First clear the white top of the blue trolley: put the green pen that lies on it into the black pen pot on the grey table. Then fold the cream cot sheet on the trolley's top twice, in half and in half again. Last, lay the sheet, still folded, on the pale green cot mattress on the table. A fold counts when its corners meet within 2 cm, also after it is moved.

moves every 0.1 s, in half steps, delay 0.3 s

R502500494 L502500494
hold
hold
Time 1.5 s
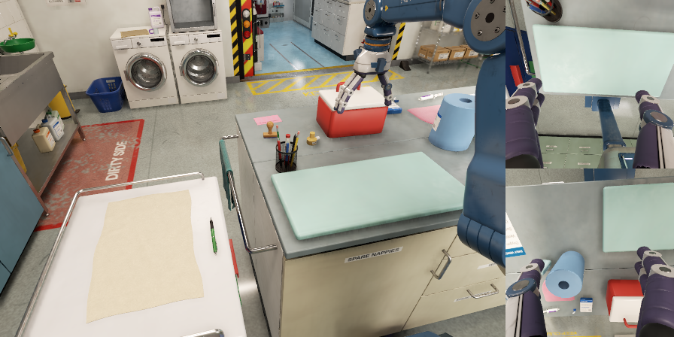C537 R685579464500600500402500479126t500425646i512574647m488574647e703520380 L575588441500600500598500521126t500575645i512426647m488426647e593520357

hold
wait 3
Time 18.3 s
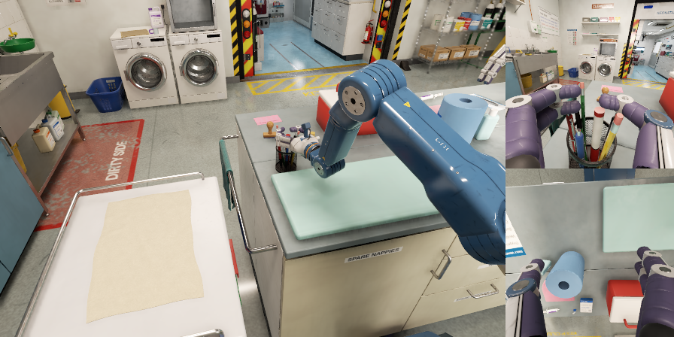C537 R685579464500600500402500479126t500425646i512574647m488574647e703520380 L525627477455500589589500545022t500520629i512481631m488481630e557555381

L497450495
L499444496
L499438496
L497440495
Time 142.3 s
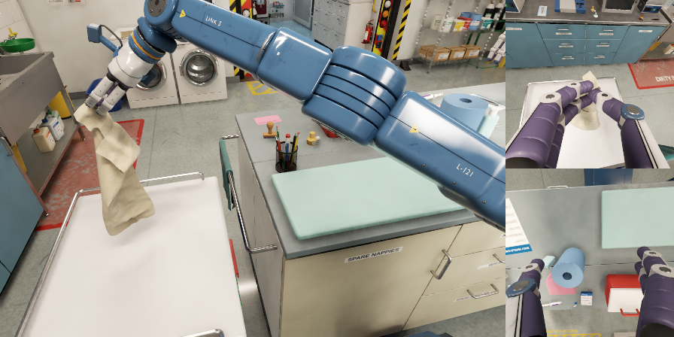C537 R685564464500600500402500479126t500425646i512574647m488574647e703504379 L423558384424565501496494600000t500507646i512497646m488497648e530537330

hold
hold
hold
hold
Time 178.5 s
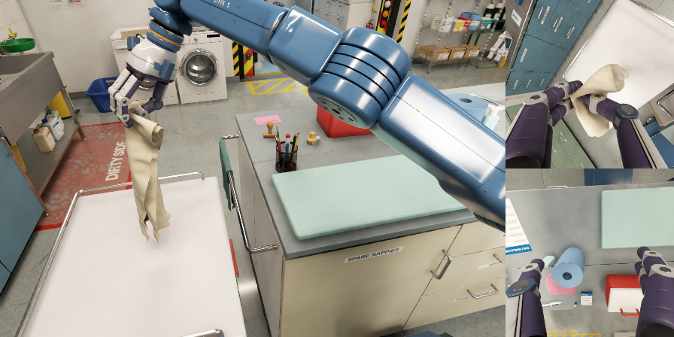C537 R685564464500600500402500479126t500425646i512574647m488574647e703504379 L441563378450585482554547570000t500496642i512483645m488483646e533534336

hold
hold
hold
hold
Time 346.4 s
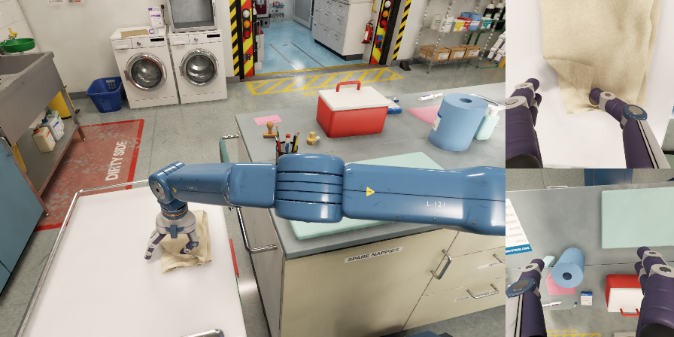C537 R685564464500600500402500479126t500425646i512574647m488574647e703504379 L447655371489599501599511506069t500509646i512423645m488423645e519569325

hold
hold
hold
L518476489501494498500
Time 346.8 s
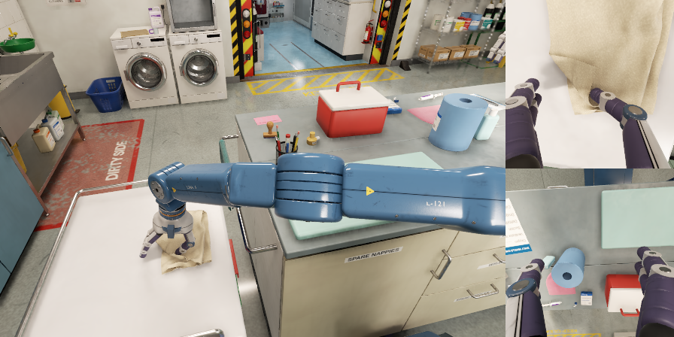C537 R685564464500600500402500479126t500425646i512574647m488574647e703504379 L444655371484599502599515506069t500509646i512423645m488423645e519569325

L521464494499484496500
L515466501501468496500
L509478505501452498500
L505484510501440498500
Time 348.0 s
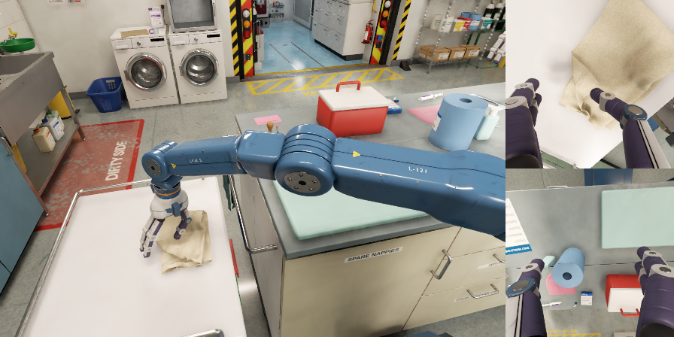C537 R685564464500600500402500479126t500425646i512574647m488574647e703504379 L443649378491599495577510563069t500509646i512423645m488423645e522572346

hold
L515492486
hold
hold
hold
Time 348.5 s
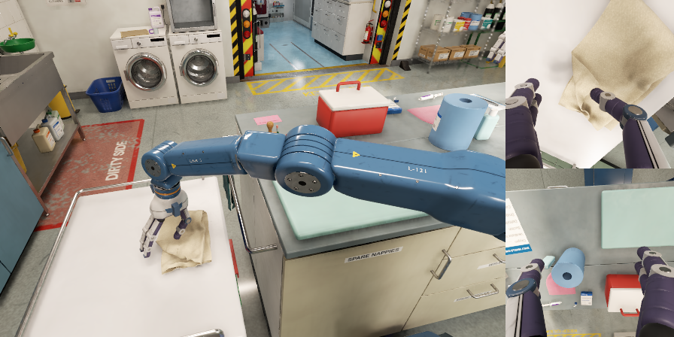C537 R685564464500600500402500479126t500425646i512574647m488574647e703504379 L443649378491599495577510563069t500509646i512423645m488423645e522572346

Lt500512499i500504500m500503500
Lt500516502i500514505m500513504
Lt500518502i500519506m500519506
Lt500520502i500519505m500519505
Lt500519501i500519504m500519504
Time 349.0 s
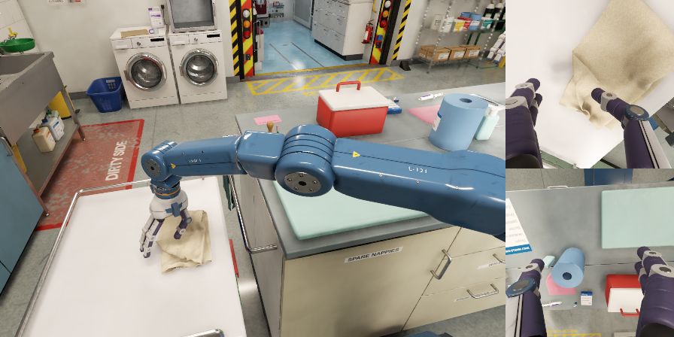C537 R685564464500600500402500479126t500425646i512574647m488574647e703504379 L443649378491599495577510563072t500514646i512425646m488425646e522572346

Lt500518499i500519502m500519502
Lt500517497i500519501m500519501
Li500519500m500519500
Li500519499m500519499
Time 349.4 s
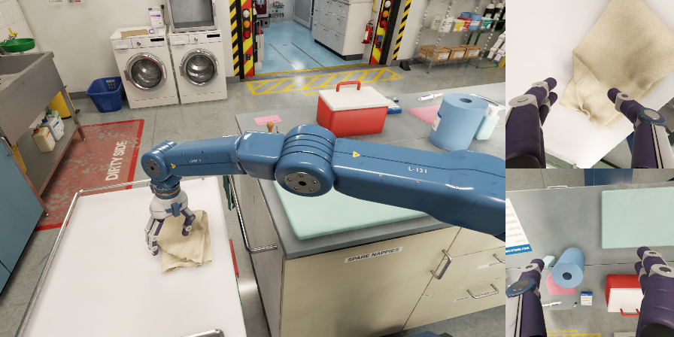C537 R685564464500600500402500479126t500425646i512574647m488574647e703504379 L443649378491599495577510563073t500537648i512447652m488446651e522572346

Lt500503500i500519498m500519498
Li500519497m500519497
Li500518496m500518496
Li500501497m500503497
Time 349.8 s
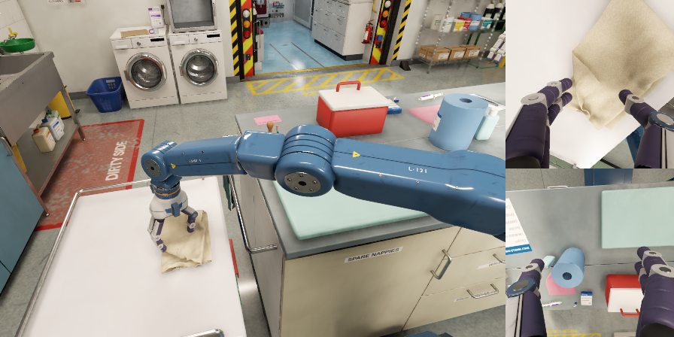C537 R685564464500600500402500479126t500425646i512574647m488574647e703504379 L443649378491599495577510563064t500551645i512470652m488469652e522572346

Li500513495m500515495
Li500512495m500513495
Li500514494m500514494
Lm500507496
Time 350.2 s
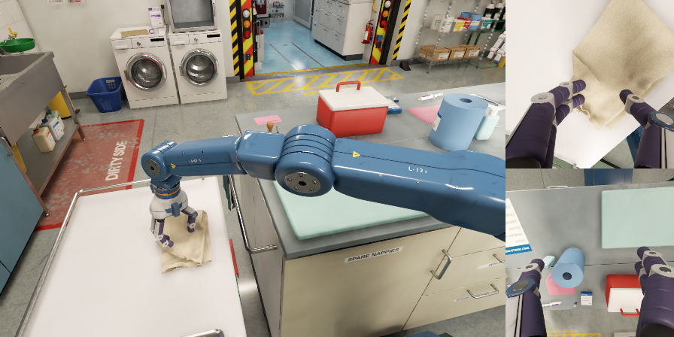C537 R685564464500600500402500479126t500425646i512574647m488574647e703504379 L443649378491599495577510563050t500552646i512485648m488485648e522572346

hold
hold
hold
hold
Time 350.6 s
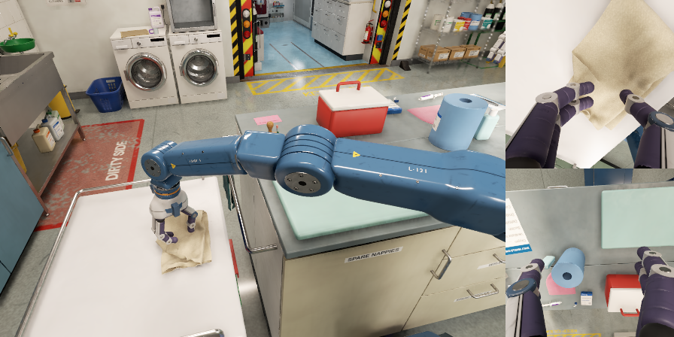C537 R685564464500600500402500479126t500425646i512574647m488574647e703504379 L443649378491599495577510563036t500552646i512499642m488499642e522572346

hold
L517502487502502501500
L517510487504502501500
L515514486504502501500
L515514488504502501500
L515514488504504501500
L515512488
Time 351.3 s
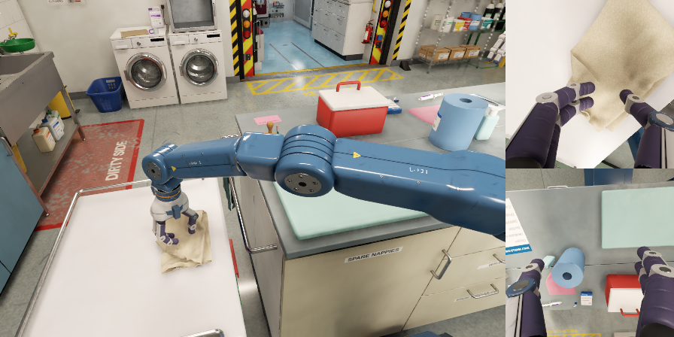C537 R685564464500600500402500479126t500425646i512574647m488574647e703504379 L443651378491599496577510562036t500552646i512499642m488499642e522571345

L515504488502502501500
L515498488502500501500
hold
hold
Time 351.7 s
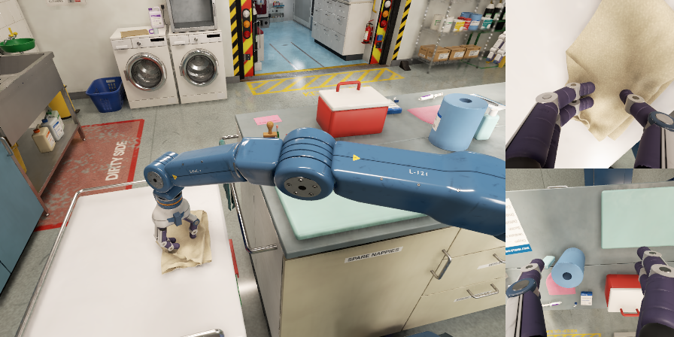C537 R685564464500600500402500479126t500425646i512574647m488574647e703504379 L444655378490600499579509561036t500552646i512499642m488499642e521572344

Li500489505m500488505
Li500487504m500487504
Li500488503m500488503
Li500489501m500489501
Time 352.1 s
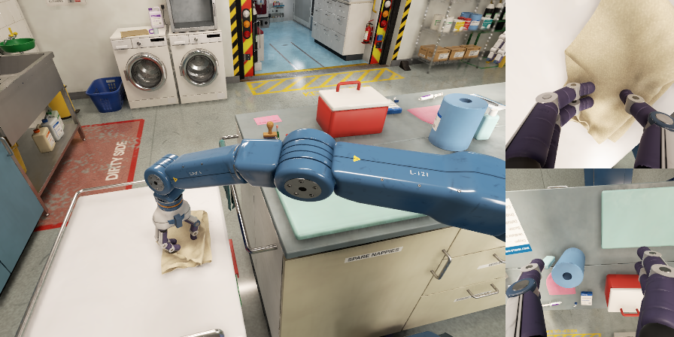C537 R685564464500600500402500479126t500425646i512574647m488574647e703504379 L444656377490600500579508561036t500552646i512499642m488499642e521572344

Li500488501m500489501
Li500489501m500490501
hold
hold
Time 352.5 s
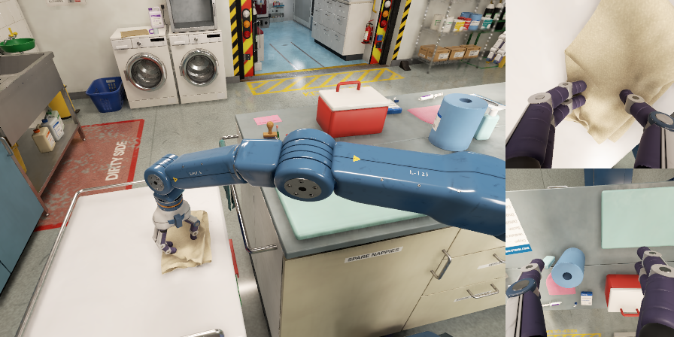C537 R685564464500600500402500479126t500425646i512574647m488574647e703504379 L444656377491600500579508561049t500552646i512486646m488486646e521572344

hold
hold
hold
hold
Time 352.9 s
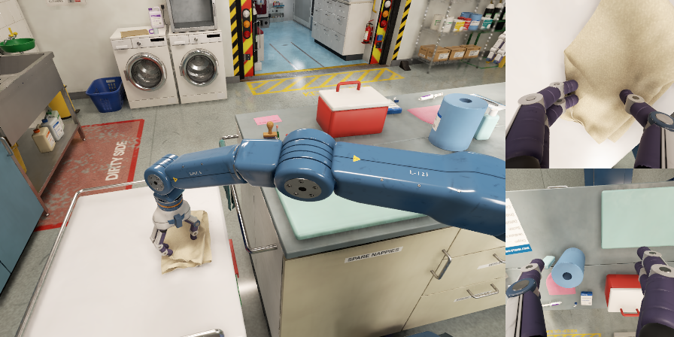C537 R685564464500600500402500479126t500425646i512574647m488574647e703504379 L444656377491600499579508561059t500552646i512475647m488476647e521572344

L511494491
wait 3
L514484490
L514474490502496501500
L518474489504484499500
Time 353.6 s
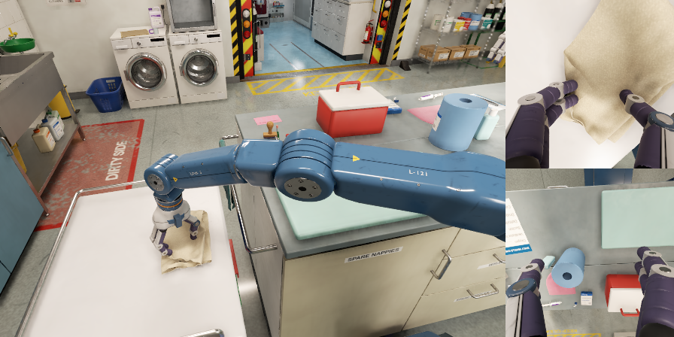C537 R685564464500600500402500479126t500425646i512574647m488574647e703504379 L444656378491600499579508561059t500552646i512475647m488476647e521573344

L522480491507474498500
L522486491507472498500
L521488488507476498500
hold
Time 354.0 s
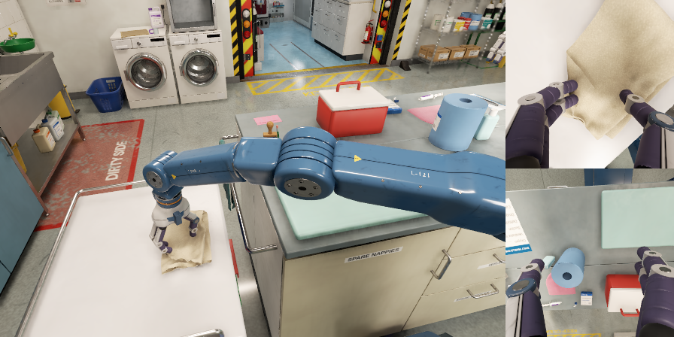C537 R685564464500600500402500479126t500425646i512574647m488574647e703504379 L444653378491600501576507564059t500552646i512475647m488476647e521570342

L515490488502496501500
hold
L512492489
hold
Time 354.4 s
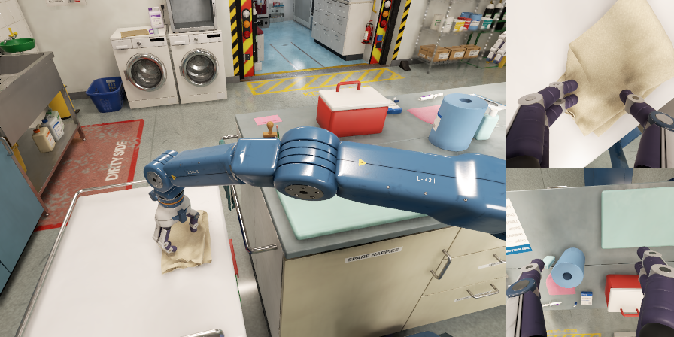C537 R685564464500600500402500479126t500425646i512574647m488574647e703504379 L446652378492600504565502576059t500552646i512475647m488476647e520568337

hold
Li500508500m500509500
Li500509501m500517494
Li500509501m500517494
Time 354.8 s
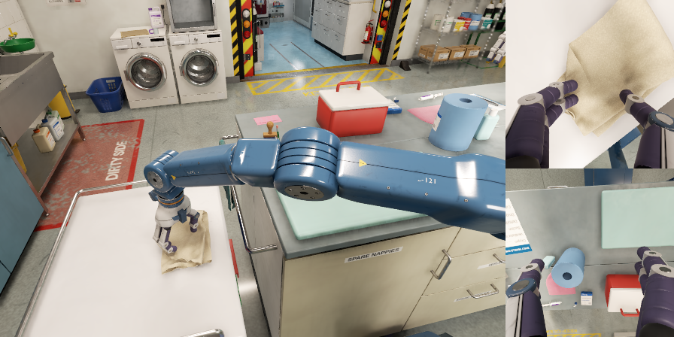C537 R685564464500600500402500479126t500425646i512574647m488574647e703504379 L446652378492600504565502576059t500552646i512475647m488476647e520568337

Li500510500m500516493
Li500508499m500515492
Lm500514492
Lm500511494
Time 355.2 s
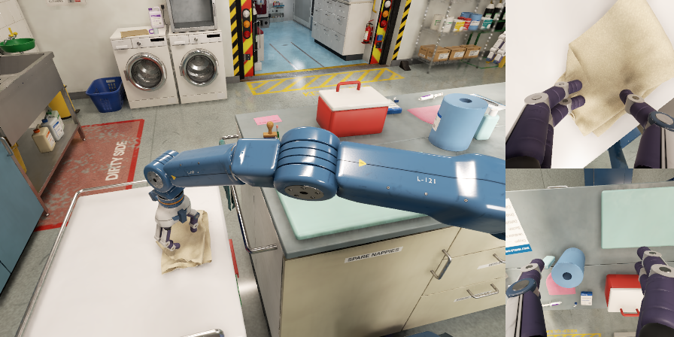C537 R685564464500600500402500479126t500425646i512574647m488574647e703504379 L446652378492600504565502576047t500552646i512483648m488491642e520568337

hold
Lm500503498
hold
hold
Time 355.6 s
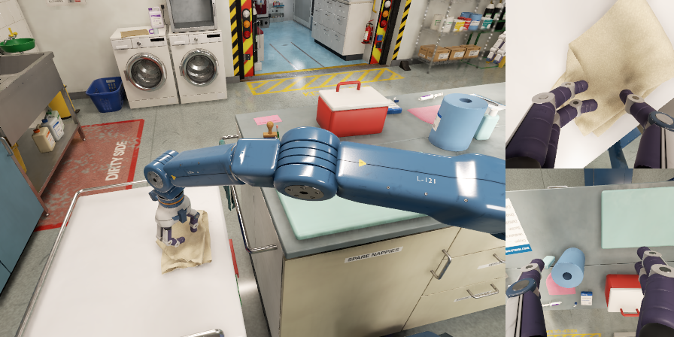C537 R685564464500600500402500479126t500425646i512574647m488574647e703504379 L446652378492600504565502576037t500552646i512490647m488505635e520568337

L515502486
L516510484498498499500
L515514486
L515512488
L515504488
